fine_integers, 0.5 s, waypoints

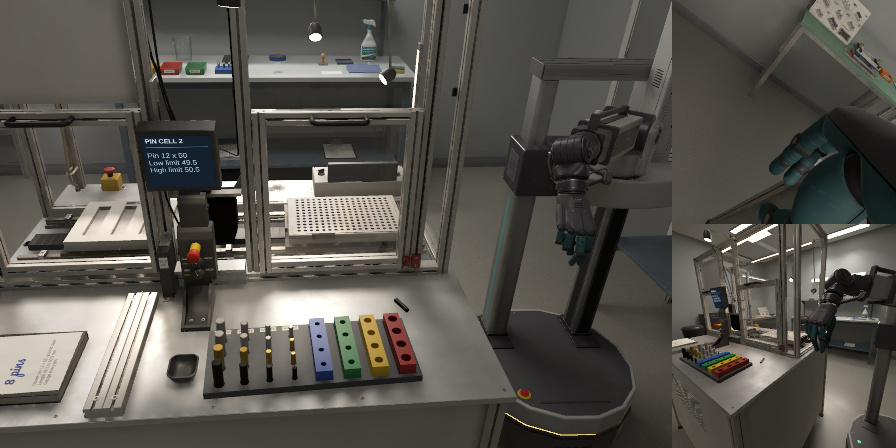R 563 -345 1079, 0 0 -100, 100 -10 0, 25, tips 15 27 122, 24 67 123, 6 68 123, -9 31 78, -18 32 70. Base. Camera 1568 -926 1718, -87 4 -49, 4 100 2
56331,-34511,107868,-23243,-21086,-28,2531,1513,2732,12200,2414,6742,12334,619,6783,12299,-852,3144,7841,-1814,3210,7048,0,0,0

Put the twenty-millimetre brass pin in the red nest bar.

56340,-34529,107853,-23245,-21086,-44,2510,1535,2708,12186,2415,6737,12334,618,6785,12302,-854,3136,7769,-1783,3230,7105,12598,1273,-466
